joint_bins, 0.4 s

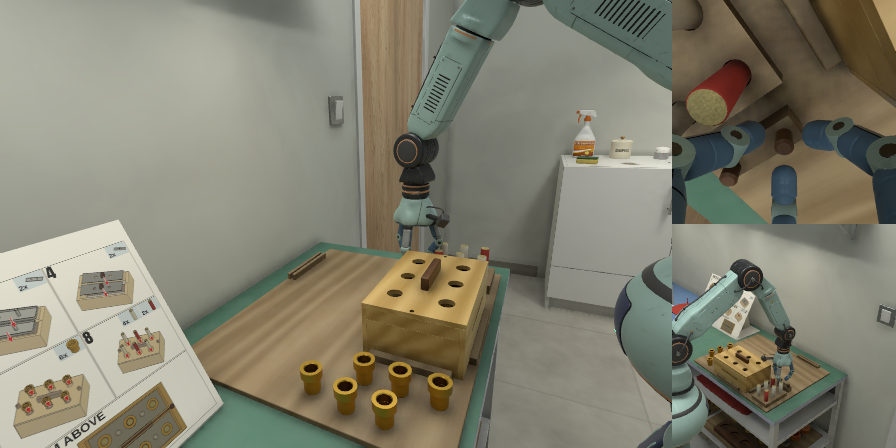R joints -3 42 105 -1 28 -38, 483 24 56, 0 0 -100, 75 66 0, 29, tips 0 -23 146, 19 11 147, -19 11 146. Torso joints 314. Base. Camera 42 701 399, 68 -66 -30, -71 -71 -5

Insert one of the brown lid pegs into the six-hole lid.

128 130 128 128 126 128 28 128 131 128 124 126 128 131 126 128 128 128 128 128
